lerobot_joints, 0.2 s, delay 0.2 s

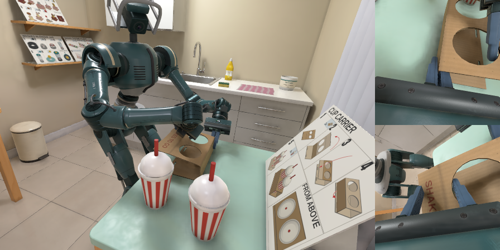R joints 61 36 -55 74 -67 104 -53, 453 -147 82, -48 59 -65, 86 20 -46, 59. L joints 44 3 -36 73 -117 65 -44, 563 -92 35, 21 -79 -58, -97 -24 -2, 3. Torso joints 361. Base. Camera 821 -746 416, -47 79 -40, 84 53 7
{"right_j1.pos": 61.3, "right_j2.pos": 35.9, "right_j3.pos": -55.3, "right_j4.pos": 74.0, "right_j5.pos": -66.8, "right_j6.pos": 103.7, "right_j7.pos": -52.8, "right_grip.pos": 53, "left_j1.pos": 43.8, "left_j2.pos": 2.8, "left_j3.pos": -36.5, "left_j4.pos": 72.7, "left_j5.pos": -117.5, "left_j6.pos": 65.0, "left_j7.pos": -43.7, "left_grip.pos": 2, "t1.pos": 361.5, "forward.pos": 0.0, "left.pos": 0.0, "turn_left.pos": 0.0}

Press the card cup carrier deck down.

{"right_j1.pos": 57.0, "right_j2.pos": 41.4, "right_j3.pos": -52.6, "right_j4.pos": 84.6, "right_j5.pos": -70.6, "right_j6.pos": 95.1, "right_j7.pos": -58.2, "right_grip.pos": 41, "left_j1.pos": 44.2, "left_j2.pos": 2.8, "left_j3.pos": -36.6, "left_j4.pos": 72.5, "left_j5.pos": -118.0, "left_j6.pos": 65.3, "left_j7.pos": -42.7, "left_grip.pos": 0, "t1.pos": 361.4, "forward.pos": -0.1, "left.pos": -0.1, "turn_left.pos": 0.0}
